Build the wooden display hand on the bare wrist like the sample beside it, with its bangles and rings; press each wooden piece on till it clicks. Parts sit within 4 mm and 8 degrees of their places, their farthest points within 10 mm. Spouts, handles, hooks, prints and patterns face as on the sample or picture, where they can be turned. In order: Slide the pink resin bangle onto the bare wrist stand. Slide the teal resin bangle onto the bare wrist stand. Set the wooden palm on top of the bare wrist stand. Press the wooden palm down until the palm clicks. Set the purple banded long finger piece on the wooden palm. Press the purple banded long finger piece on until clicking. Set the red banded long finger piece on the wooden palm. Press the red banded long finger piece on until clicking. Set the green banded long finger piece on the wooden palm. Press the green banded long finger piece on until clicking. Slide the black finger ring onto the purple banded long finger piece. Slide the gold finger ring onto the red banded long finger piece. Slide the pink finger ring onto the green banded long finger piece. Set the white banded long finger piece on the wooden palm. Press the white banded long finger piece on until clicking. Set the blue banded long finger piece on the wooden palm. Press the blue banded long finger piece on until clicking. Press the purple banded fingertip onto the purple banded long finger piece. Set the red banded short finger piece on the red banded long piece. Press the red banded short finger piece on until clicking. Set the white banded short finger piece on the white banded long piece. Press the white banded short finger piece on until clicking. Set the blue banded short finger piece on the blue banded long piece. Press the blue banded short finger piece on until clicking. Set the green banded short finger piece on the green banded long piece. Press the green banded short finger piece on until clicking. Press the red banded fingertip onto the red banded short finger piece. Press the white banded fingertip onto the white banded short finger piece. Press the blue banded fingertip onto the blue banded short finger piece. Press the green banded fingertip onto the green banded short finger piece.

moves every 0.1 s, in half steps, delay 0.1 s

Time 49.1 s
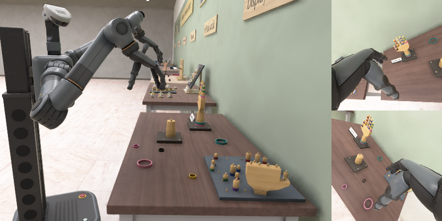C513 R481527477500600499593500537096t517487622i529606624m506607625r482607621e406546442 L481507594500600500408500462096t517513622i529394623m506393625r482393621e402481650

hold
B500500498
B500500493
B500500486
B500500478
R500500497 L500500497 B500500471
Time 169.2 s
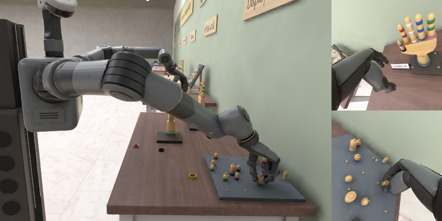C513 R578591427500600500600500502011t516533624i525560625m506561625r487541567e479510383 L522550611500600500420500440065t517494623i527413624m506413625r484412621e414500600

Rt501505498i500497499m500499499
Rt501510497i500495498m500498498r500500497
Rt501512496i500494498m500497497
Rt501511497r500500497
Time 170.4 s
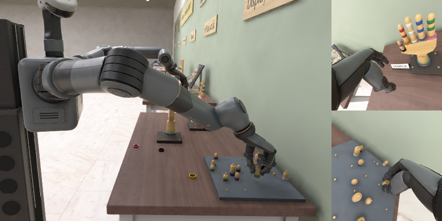C513 R574583433500600500600500502009t516534623i525560625m506560625r487541559e477505382 L522550611500600500420500440065t517494623i527413624m506413625r484412621e414500600

R448456577
R448458580r500501498
R447460582
R447460582e509476522
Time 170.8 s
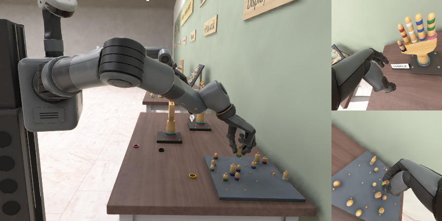C513 R562573450501600499600499502009t516534623i525560625m506560625r487542557e478502384 L522550611500600500420500440065t517494623i527413624m506413625r484412621e414500600

R447460582
R446462583
R444464582500500503500
R447462582
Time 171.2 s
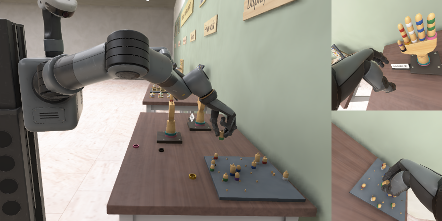C513 R550564468501600499600499502009t516534623i525559625m506560625r486542556e481497390 L522550611500600500420500440065t517494623i527413624m506413625r484412621e414500600

R447464582e517478543
R446466583e516476547
R446464583e516478553
R446464583e517480556
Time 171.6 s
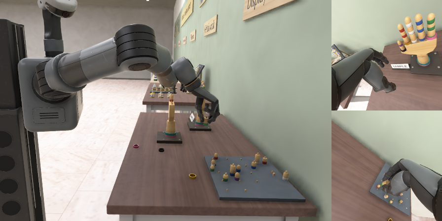C513 R538556486500600500600500502009t516534623i525559625m506560625r486542556e484493400 L522550611500600500420500440065t517494623i527413624m506413625r484412621e414500600

R446466583e515480560
R446468583e511480565
R446468583e507480569
R443470583e505482572
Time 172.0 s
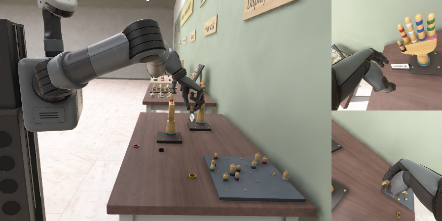C513 R526549504500600500600500502009t516534623i525559625m506560625r486542556e487488415 L522550611500600500420500440065t517494623i527413624m506413625r484412621e414500600

R443472583e502484575
R444478582e499486575
R448484574501498501500e496490570
R461500554e495496553
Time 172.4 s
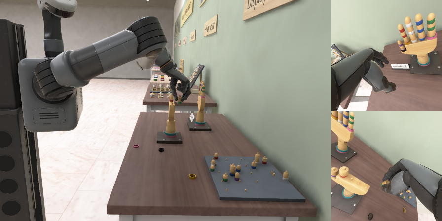C513 R513544522500600499600500502009t516534623i525559625m506560625r486542556e487485431 L522550611500600500420500440065t517494623i527413624m506413625r484412621e414500600

R477512534e499504534
R489510515
R497504503
hold
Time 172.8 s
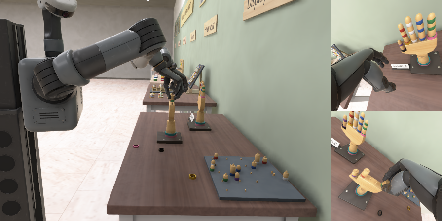C513 R509545529499600500600501503009t516534623i525559625m506560625r486542556e486486436 L522550611500600500420500440065t517494623i527413624m506413625r484412621e414500600

hold
Rt502511497i499494498m500495497
R499502499t503513496i499493498m500494497
R499504499
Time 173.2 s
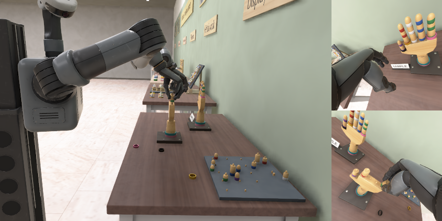C513 R508545529499600500600501503009t516534623i525559625m506560624r486542556e487486436 L522550611500600500420500440065t517494623i527413624m506413625r484412621e414500600

R499506499
R500508500t502513496
R500508500
R500510500
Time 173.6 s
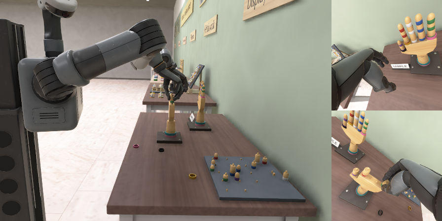C513 R508546529499600500600501503009t517534623i525560625m506560624r486542556e487486436 L522550611500600500420500440065t517494623i527413624m506413625r484412621e414500600

hold
hold
hold
hold
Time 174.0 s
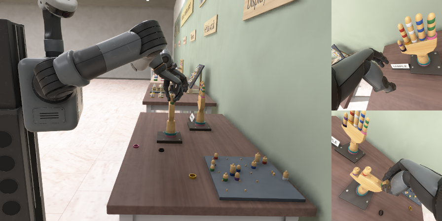C513 R508547529499600500600501503009t517534623i525560625m506560624r486542556e487487436 L522550611500600500420500440065t517494623i527413624m506413625r484412621e414500600

hold
hold
hold
Rt500507498i500496499m500497499
Rt499500500i500499500m500499500
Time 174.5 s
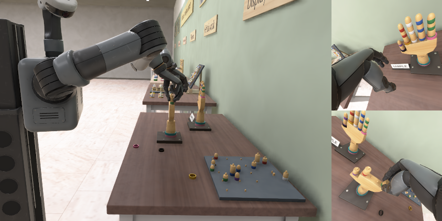C513 R508547529499600500600501503009t517534623i525560625m506560624r486542556e487487436 L522550611500600500420500440065t517494623i527413624m506413625r484412621e414500600

Rt500499500i500501500m500501500
Rt500498500i500502500m500502500
R499500499t501498500i500503500m500502500
hold
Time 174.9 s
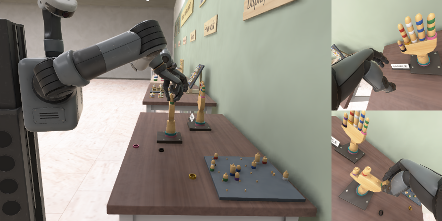C513 R508547529499600500600501503013t516532624i525561625m506562624r486542556e487487436 L522550611500600500420500440065t517494623i527413624m506413625r484412621e414500600

hold
Rr500499503
R500492500t500497500i500503500m500503500r500499505
R500478500r500500507
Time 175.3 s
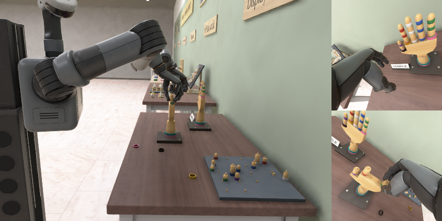C513 R508547528499600500600501503015t517531624i525563625m506562624r487542558e487487436 L522550611500600500420500440065t517494623i527413624m506413625r484412621e414500600

R504466498499500499500m500503500r500499506
R510462498r500499505
R521472498r500499504
R530488497501500499500
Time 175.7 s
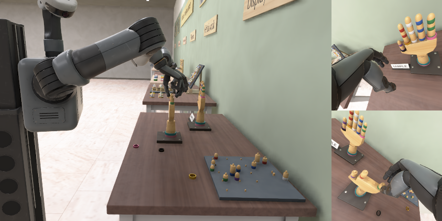C513 R510540528500600499600500503021t517528624i525566625m506566624r487541565e486485435 L522550611500600500420500440065t517494623i527413624m506413625r484412621e414500600

R524502498
R508508500
R497512500
R496516499
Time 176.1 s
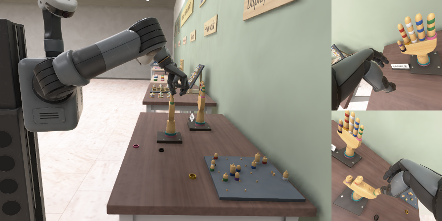C513 R514541528500600500600500503021t517528624i525566625m506566624r487540567e487486435 L522550611500600500420500440065t517494623i527413624m506413625r484412621e414500600

R499518499
R499526499t500499500e500502503
R500528500t500498500
R501528499
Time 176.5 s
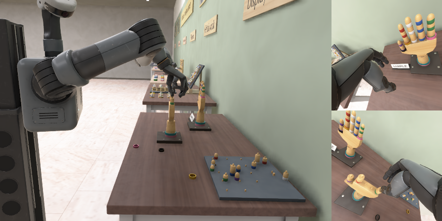C513 R513542528501600501600499503019t517530623i525566625m506566624r487540567e486485435 L522550611500600500420500440065t517494623i527413624m506413625r484412621e414500600

Rt500496501
Rt500495502
hold
Rt500495502 Lt500501500i500499500m500501500
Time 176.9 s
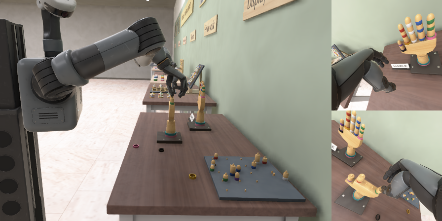C513 R513542528500600501600499503019t517530623i525566625m506566624r487540567e486485435 L522550611500600500420500440065t517494623i527413624m506413625r484412621e414500600

Rt500494502 Lt500505501i500495501m500513496r501507499
Lt500511500i501490501m500533480r502527490
Rt500493502 Lt500514499i501485499m500539463r503545467
Lt501510499i501490499m500529460r502539451
Rt500492502 Lt501508499m500513473r501520457
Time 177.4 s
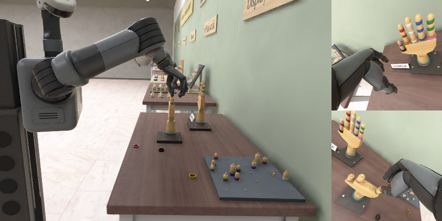C513 R513542528500600501600500503020t517530623i525566625m506566624r487540567e486485435 L522550611500600500420500440064t517505623i528400625m506449598r487449601e414500600

Lt500506499i500498500
Li500497499m500502494
Rt501491502 Lm500500495r500500498
Li500499500r500500499
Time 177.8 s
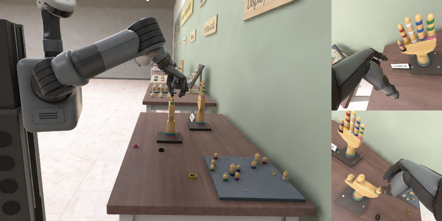C513 R513542528500600501600499503020t517529623i525566625m506566624r487540567e486485435 L522550611500600500420500440069t517512622i529396624m506457578r487460568e414500600

R501518499t500491503 L496506496t500495502i500504501
R501502499 L482510487500498500500t500489502i499509501
R503486497t500491502 L465516473499496499500i499512501
R503474494499496499500t499492501 L447520457497494500500t500490500i499511497
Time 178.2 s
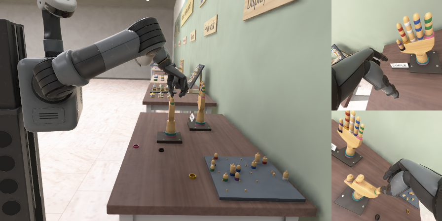C513 R514541528500600500600500503024t518526625i525566625m506566624r487540567e486485435 L519551609500600500420500440059t517506624i528404626m506456575r487460567e409499601

R515472481500492497500t500500499 L437524442496492499500t500491496i499509493
R534484463501486499500t500505498 L433528431497492497500t500490491i499510487
R551500447500480500500t500507498 L437532423497492497500t500488485i499511486
R564514436500472500500e504516422 L443534420496490499500t500489487i499511490
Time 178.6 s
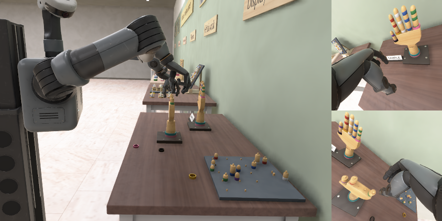C513 R519537523501600500599499511025t517524624i525566625m506566624r487540567e487486425 L506557595503600498424501435039t517493619i527418616m506456575r487460567e398498602

R569522430500468500500e499520415 L447534419496490499500t500489492i499510496
R568524429500468500500e496526418 L452534416496490499500t500491497i500503499
R566526431501466499500e494528424 L457536414496490499500t500497499i500503500
R566528431501466499500e491528432 L462538411497490497500t500497500
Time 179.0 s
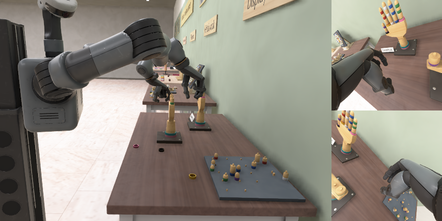C513 R534541508501600499594500534022t517527624i525566625m506566624r487540567e486491408 L495565577505600495429500429021t517480608i526428609m506456575r487460567e397498602

R565530432500470500500e491526445 L469538409496488496500t500501499i500503499m500500499r500500499
R561528436500472500500e491524457 L475536406496488496500i500501500m500501500r500500499
R553522448501478499500e493518469 L480536406497488497500t500501500i500501500m500501500r500501500
R541518459501486499500 L487536404497488497500t500497500i500503500m500500499r500500499
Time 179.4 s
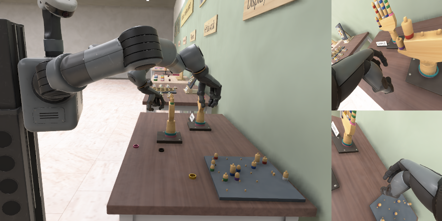C513 R548548494501600500584500555022t517527623i525566625m506566624r487540567e485496398 L488573556509599493435500424020t517480607i526430609m506457575r487460566e410500601

R524512473500492500500 L494536405496490496500t500499500i500501500m500499500r500500501e603522470
R508504491500496500500 L500536402496490496500t500498499i500502499m500499500r500499500
L507536403497490497500t500499500i500498500m500500501r500500501
L513534403497490497500
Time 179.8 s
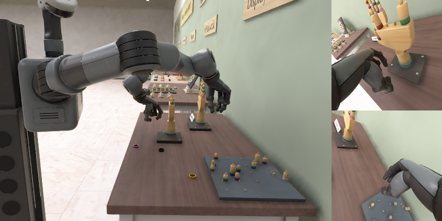C513 R552550489501600500580499560022t517527623i525566625m506566624r487540567e484497396 L488581534512599491442500419018t517478607i526432608m506456575r487460566e434507592

R500500500 L517534404497490497500
L523532404496490496500
L527530408497492494500
L530528414498494496500
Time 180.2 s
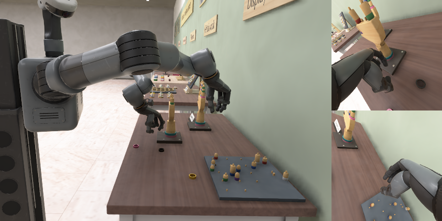C513 R552550489501600500580499559022t517527623i525566625m506566624r487540567e484497396 L493588513516598490449499414018t517477607i526430609m506456575r487460567e454516575

L529524427499494499500
L526516445499496499500
L517510467
hold
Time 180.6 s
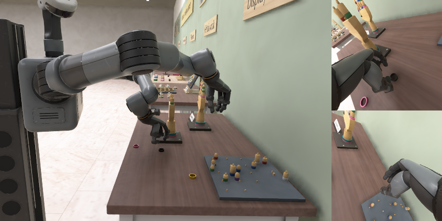C513 R552550489501600500580499559022t517527623i525566625m506566624r487540567e484497396 L499593499517598490452500412018t517477607i526430609m506456575r487460567e461521563

L500500500499500499500
hold
hold
hold
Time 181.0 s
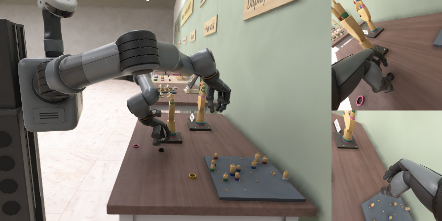C513 R552550489501600500580499559022t517527623i525566625m506566624r487540567e484497396 L499593498518598490452500412018t517477607i526430609m506456575r487460567e461521563

L497508500
L493518499
L493522499
L496524499501500499500
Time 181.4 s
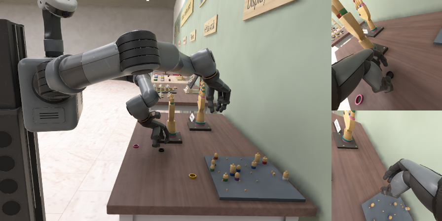C513 R552550489501600500580499559022t517527623i525566625m506566624r487540567e484497396 L498596498518598490452500412018t517477607i526430609m506456575r487460567e461523562

L499524501
R500500500 L500522500t500497500i500503500
L500518500t500495500i500505500
L500512500
